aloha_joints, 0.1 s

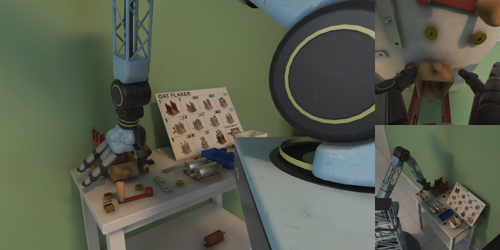R joints 38 35 -6 128 0 -7 -81, 499 -430 852, 27 -32 -91, 77 64 0, 98, tips 0 -58 176, 30 125 157, 0 63 178, -30 125 157. Torso joints 505. Base. Camera 216 295 1155, 9 -97 -22, -100 -9 -4
[0.659, 0.611, -0.106, 2.231, -0.004, -0.127, -1.422, 0.64, 0.000, -0.058, 0.176, 0.030, 0.125, 0.157, 0.000, 0.063, 0.178, -0.030, 0.125, 0.157, 0.505, 0.000, 0.000, 0.000]

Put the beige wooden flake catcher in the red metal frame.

[0.623, 0.614, -0.133, 2.226, 0.026, -0.121, -1.405, 0.54, 0.000, -0.051, 0.176, 0.030, 0.125, 0.157, 0.000, 0.063, 0.178, -0.030, 0.125, 0.157, 0.505, 0.000, 0.000, 0.000]
